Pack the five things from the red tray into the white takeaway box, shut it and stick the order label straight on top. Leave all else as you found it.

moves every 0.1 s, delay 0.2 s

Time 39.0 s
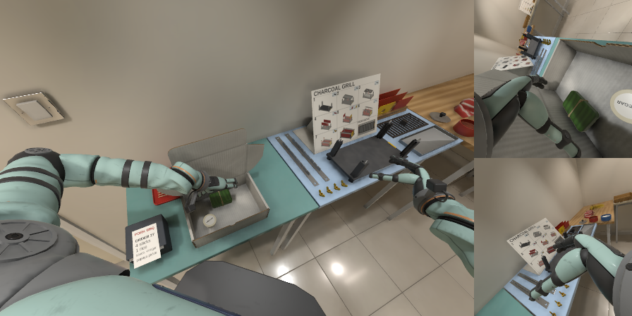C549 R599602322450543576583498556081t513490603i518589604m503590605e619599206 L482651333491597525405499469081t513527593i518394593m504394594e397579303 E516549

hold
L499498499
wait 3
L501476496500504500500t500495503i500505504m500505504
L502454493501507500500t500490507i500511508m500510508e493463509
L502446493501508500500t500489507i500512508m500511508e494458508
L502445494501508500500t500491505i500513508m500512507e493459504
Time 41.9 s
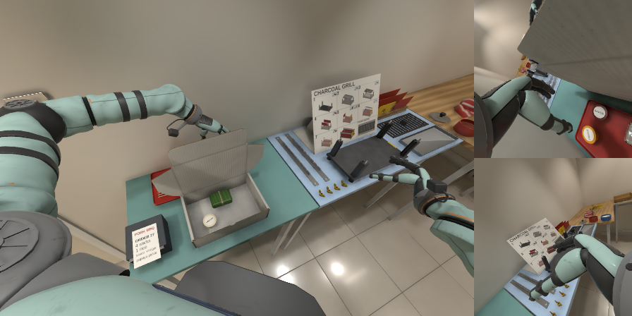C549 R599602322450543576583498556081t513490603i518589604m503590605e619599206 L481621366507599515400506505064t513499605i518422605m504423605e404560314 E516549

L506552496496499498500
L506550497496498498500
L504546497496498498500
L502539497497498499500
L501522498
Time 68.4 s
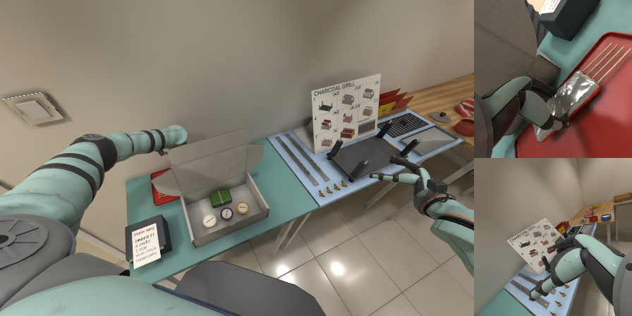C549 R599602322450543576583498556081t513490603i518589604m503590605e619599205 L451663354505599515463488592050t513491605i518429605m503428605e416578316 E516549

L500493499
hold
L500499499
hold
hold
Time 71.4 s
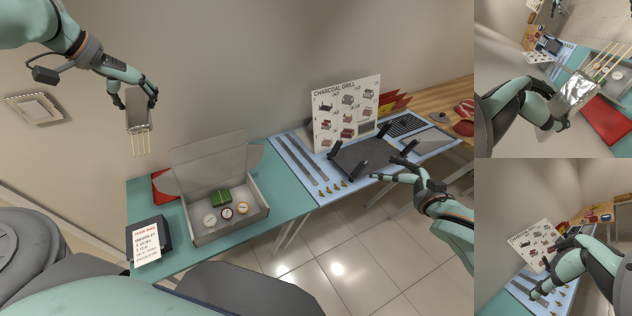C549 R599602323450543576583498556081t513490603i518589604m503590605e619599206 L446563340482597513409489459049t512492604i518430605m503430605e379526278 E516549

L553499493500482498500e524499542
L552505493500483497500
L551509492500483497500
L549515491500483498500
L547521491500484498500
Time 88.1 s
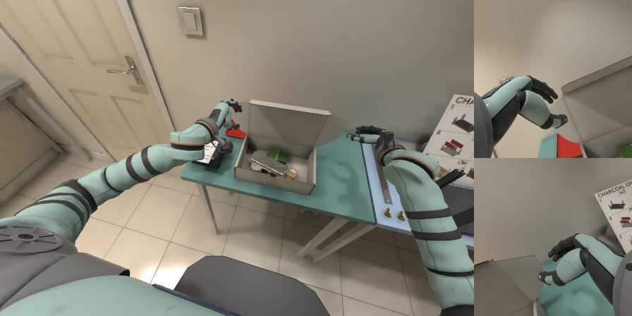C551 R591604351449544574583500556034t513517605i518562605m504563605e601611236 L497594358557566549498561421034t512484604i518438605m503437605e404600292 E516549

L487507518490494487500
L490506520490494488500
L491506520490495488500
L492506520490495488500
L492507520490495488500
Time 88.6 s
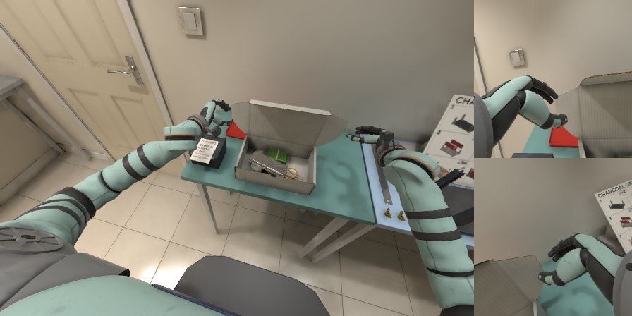C551 R591604351449544574583500556034t513517605i518562605m504563605e601611236 L491598369568560543519542411034t512484604i518438605m503437605e405602291 E516549

R499498505 L493506521490495488500
R498498512 L495506521490494488500e509499508
R497499515 L499507521490494488500
R496499515 L503507519489495488500
R495498513 L510504514491496490500
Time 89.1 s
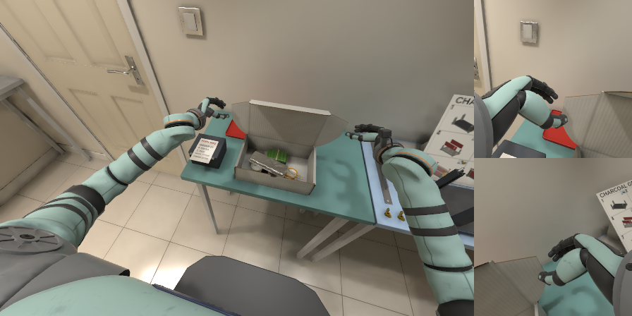C551 R591604355449544574583500556034t513517605i518562605m504563605e600610240 L488602381577551538535516408034t512484604i518438605m503437605e410602294 E516549

R493498509 L517501507494497493500
R494498504 L514499502497498497500
R498498500500500500500
hold
hold
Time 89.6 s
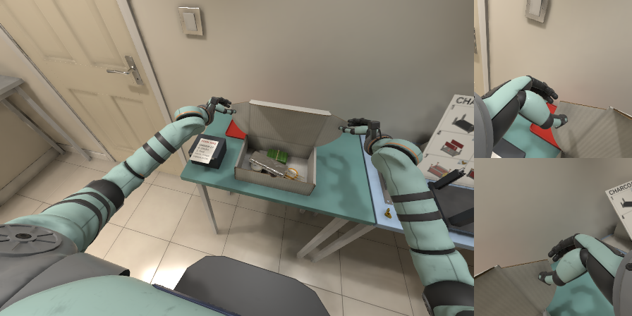C551 R588605360449544574583500556034t513517605i518562605m504563605e597610244 L493605386582544537541499409034t512484604i518438605m503437605e417604297 E516549

R494499501500502500500t500502500i500498500m500498500 L505499498501498500500t500499500i500502500m500502500
R490499502500504500500t500505500i500495500m500495500 L511499497500496499500t500496500i500505500m500505500
R491499502500506500500t500505500i500495500m500495500 L510498497500494500500i500506500m500505500
R494499500500509500500t500505500i500495500m500495500 L506498497500492500500t500496500i500506500m500505500
R496499498500511500500t500505500i500495500m500495500 L502498496500489500500t500496500i500506500m500505500
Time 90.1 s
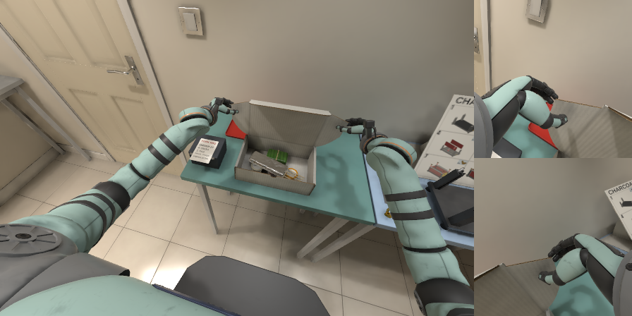C551 R586604361451544576584500554030t513518605i518561605m504561605e594611246 L496605386581544540544499410032t513483604i518440605m503439605e421606296 E516549

R497499496500513500500i500495500m500495500 L500499495501487500500i500506500m500505500
R497498494500514500500t499504500i500495500m500494500e477508503 L500499494501486500500t500497500i500506500m500505500e522512492
R496499493500514500500t499504500i500494500m500494500e483505503 L500499493500486500500t500497500i500506500m500505500
R495500491500513500500t500505500i500494500m500499500e486504501 L500499490500487500500t500496501i500506500m500501500
R494499489500513500500t500501500i500499500m500498499e487504501 L500500486500486500500t500496500i500501499
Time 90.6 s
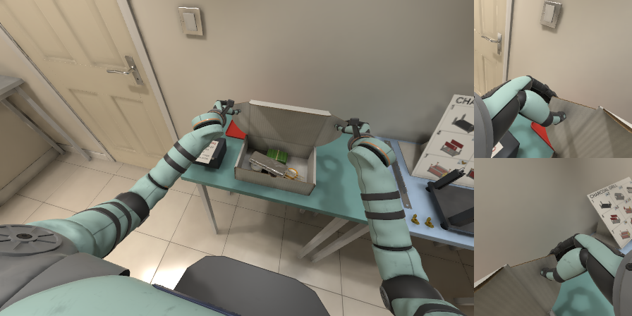C551 R584605360471544585595500532015t513525605i518552606m504553606e580617248 L497604385569544558564500423017t513478604i518449606m503447606e435614291 E516549

R492500488500515500500t501508498i500496498m500496498e484504502 L501500484500485500500t500499500i500503499m500501499
R490500488501515500500t502514495i499491496m500493497e477504503 L503500484500485500500t501494498i499507497m500505498
R489500489500514500500t502518493i499488495m500491496e474503503 L504499485500486500500t501489496i499512496m500508497
R489500490500511500500 L505499486500489500500t501485495i499514495m500509497
R488500490500503500500t502513495m500491496 L505500485500498500500
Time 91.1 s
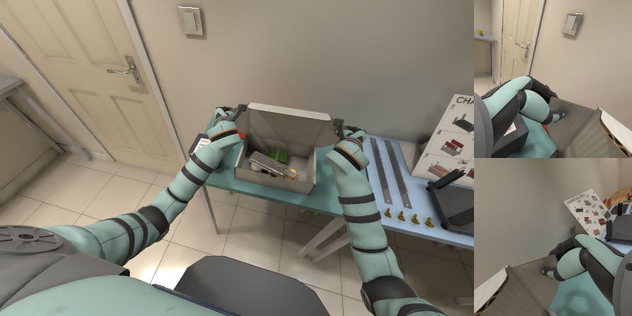C551 R581605355495544590600500506009t512529604i517549605m503552606e569619248 L496605378551544574583499444011t513474604i518452605m503448605e448619284 E516549

R487501489500495500500i500494498 L506501484500506501500m501506498
R485502488498490499500t502509497 L507502482499509502500t501489496
R482503488497489499500i500494498e513503490 L509503481498511502500i499508497m500505498
R480504492496490500500t502509497i500493498m501494498e516500494 L513504482497511502500i499509497
R479505495496491500500t501509497e509500497 L516505484497509502500i499510496
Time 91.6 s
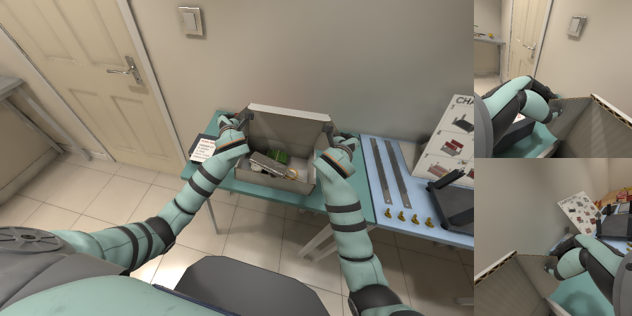C551 R575606350494545589600500507000t513535602i517545603m503548604e567621244 L499606371551545573582500443000t513468602i518457604m504454604e448621279 E516549

R483508493498493500500t500510496i499492497m501497499 L511509485498506502500t500490497i499511496m500502500
R488512489499496500500m500499500 L505513485499504500500t499489496i499511496
R491516487501498501500 L501516485500502499500
R494519486502499501500t498511496 L499518485502502498500i497512495e484505486
R496521486503499501500 L499520486503502497500e481504486
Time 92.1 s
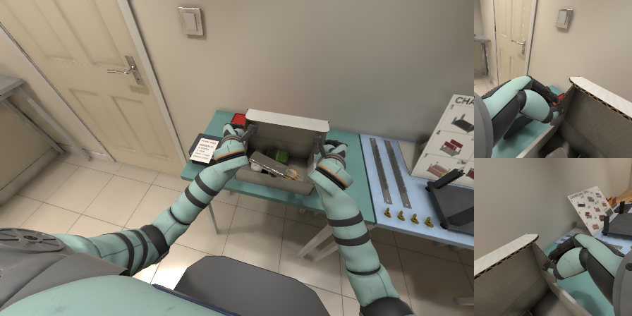C551 R565611344482548586598500520001t515534603i517548604m504546604e572624238 L504611361559549564573500432001t515469603i520455606m503457603e444624274 E516549

R496521488504499502500 L499522487503501497500e483504485
R497522489505499502500 L498523489503501497500
R497523490505499501500i500489496m500497499 L498524491503501497500
R497524492504499501500 L498524492503501496500e492503483
R498522494504499502500 L498522493502501496500e497504481
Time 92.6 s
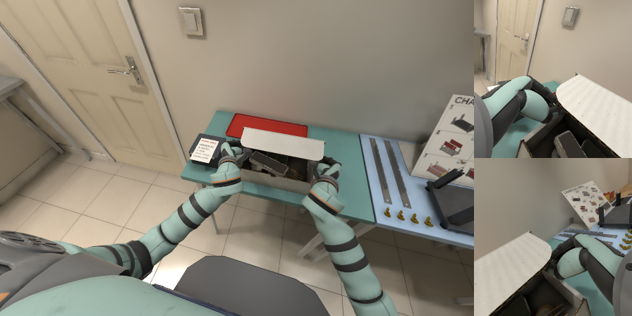C551 R563621337481541589598500520001t513534603i517547604m504546604e573626228 L502621354562541567573500432001t513469603i517455606m503457603e437626267 E516549

R499514496 L499514496501501498500m500502499e500502488
R499505499
R499501500500499500500
hold
hold
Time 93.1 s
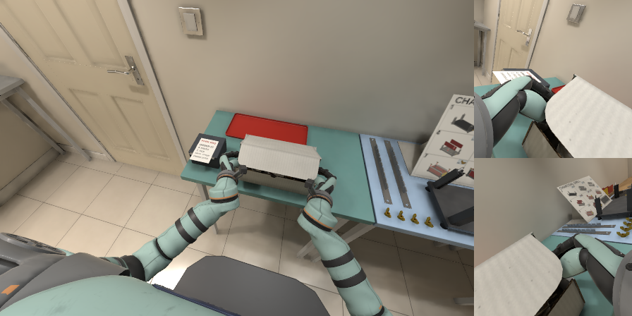C551 R563629334481536591598500521001t512533603i517547604m503546604e574627221 L501630351564536568573500431001t512469603i517455606m503457603e435628259 E516549

R500499500t501509497i500492497m500498499
R501498500t500503499i500497499m500499500
R501498498t500499500i500501500m500501500
R500498496t500499500i500502500m500502500 Li500513494
R499497490t500498500i500502500m500502500
R499496483t500497500i500502500m500503500
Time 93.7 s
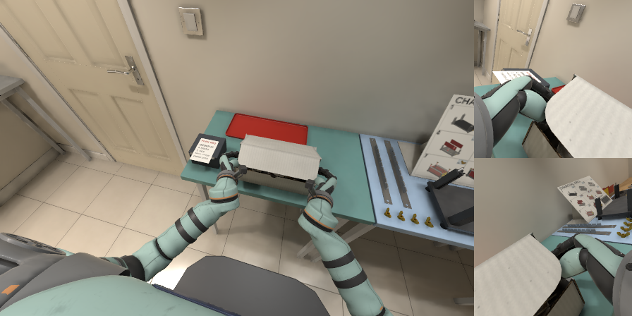C551 R563629333480536591598500521003t512532604i517548605m503547605e574627221 L501630351564536568573500431001t512469603i517455606m503457603e435628259 E516549

R506495478499498498500t500494500i500504500m500507500e498502476 Lt499488496i496511495
R513494476498496495500t500487501i500511500m500514500e507499473
R515493478498493491500t500486501i500512500m500513500
R514490482497490488500t500491499 Lt500487495m500499500
R507486490496489487500t501495500i500503500 Lt501485495i498511496m500501500
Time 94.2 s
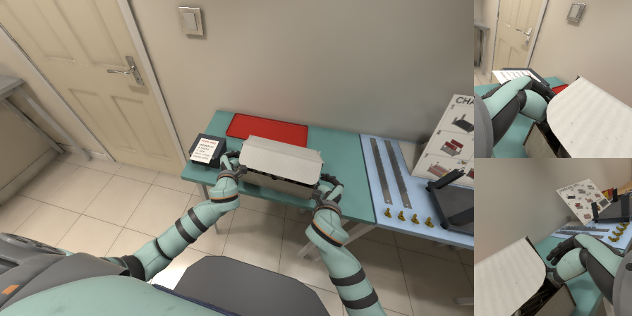C551 R565628324478538590597497525021t512522605i517555605m503555605e575627211 L502629351565536567572499431000t513470604i519458605m503458603e435628259 E516549

R501481497496489487500t501498500i500501500 Lt501486495
R497478501497489487500t500501500 Li499512495m500502499
R495477503497489487500t500501500e527487514 Li501513495
R493477505496489488500e526486519
R490478505496489488500e523486521
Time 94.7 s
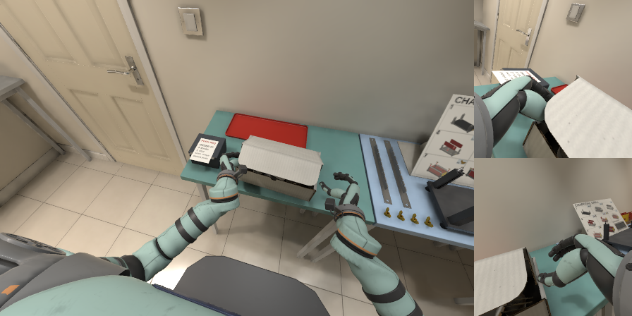C551 R567619320471551581585475546037t513514604i517564605m503564605e594620210 L501629351565536567572500431000t513470604i515458605m503458603e434628259 E516549

R488480506496489487500
R486483508497489487500
R484487510497489487500
R482490512496489487500
R480493512496489488500 Lt500485495i501511495
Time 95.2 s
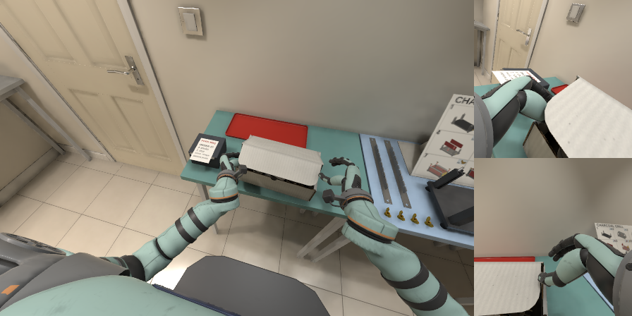C551 R561609323470564570565460565037t513515604i517564605m503564605e604613223 L501629351564536568572500431000t513470604i515458605m503459602e434628259 E516549

R481495512497489488500e508485528
R481496512497489488500
R480497513496489487500
R480498513496489487500
R480498512497489487500
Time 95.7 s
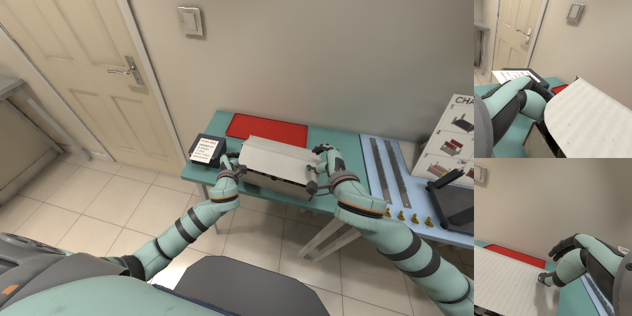C551 R551608330473576559539452579037t513515604i517564605m503564605e607605239 L501629351564536568572500431000t512470604i514458605m503459602e434628259 E516549

R479496511497488488500
R481496510497489489500e500482526
R488505504497494493500e499490514
R495515498497498497500
R499517499 Lt500488496
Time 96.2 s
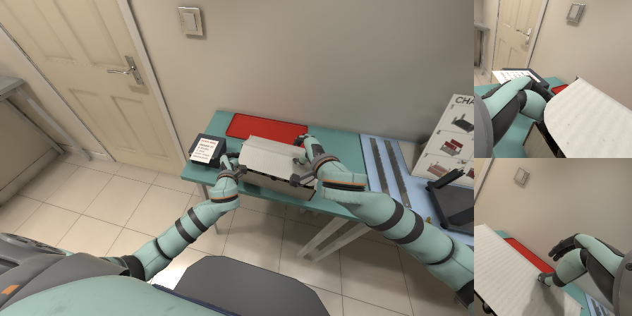C551 R541608336481585550511452587037t513515604i517564605m503564605e606598252 L501629351564536567572500431000t512470604i514458605m503459602e434627259 E516549

R501517503498500500500 Lt501490496i502510496m500500501
R501513505t499496501 Lt502488495i502511495m501501500
Rt498495501 Lt502486495i502512495
Lt502484494
Rt497495501 Lm500502499
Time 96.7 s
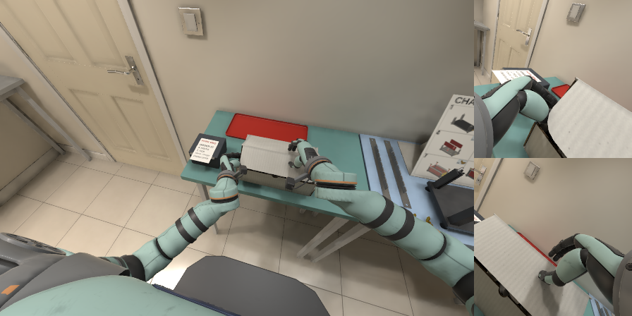C551 R541614337482587546509455589034t514517604i517564605m503564605e606599252 L501630351564536568572500431000t510471604i515458605m504458603e435627259 E516549

Lt501488496i501510496
L499496498t500496499i501503499m500501500
Rt496498500 L498496498500500500500t500501500i499500500m500499500
L497497496t500501500i499499500m500498500
L496498493t500501500i499498500m500497500
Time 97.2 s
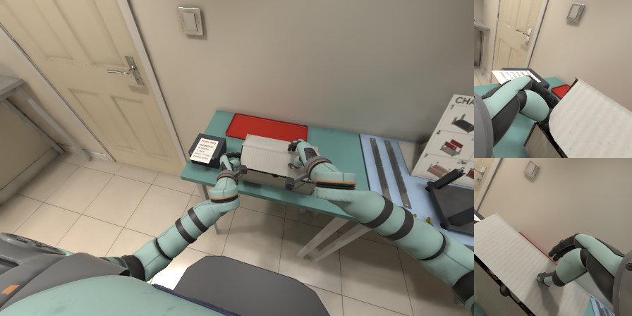C551 R541614337482587546509455589038t514513605i517564605m503564605e605599251 L501630351564536568573500431002t510473604i515457605m504459603e434628259 E516549

Rt497500500 L493498487t500501499i500497499m500497500
R501500499 L489498481t500504500i500492500m500492501
R504503499506500501500t498502500 L482496482501501502500t501510499i500484500m500488501e488501478
R506507499512499502500 L477495486502501505500t502510500i501485501m500487502e484499480
R505509500514499503500t498503499 L480496490505502510500t502505500i501490500m500490501
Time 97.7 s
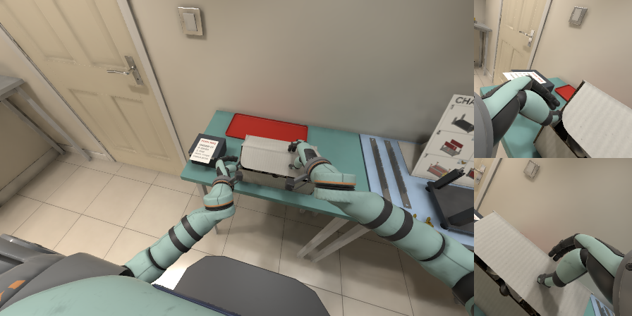C551 R542615337481585549509452587039t512512605i517564605m503564605e606600249 L496629344564536567572501431016t511478604i514450605m504450604e430628251 E516549

R503508501514500503500 L485498492507503514500t501500500i502496500m500494501
R502508501515500502500 L486499494507503515500i502499500
R501509502514500502500t500503500i500499500e490517482 L486499495508503515500
R500512500511500502500t501508500i500496500m500498500e490515485 L486500495508503515500
R499514497507500501500 L486501496507503515500
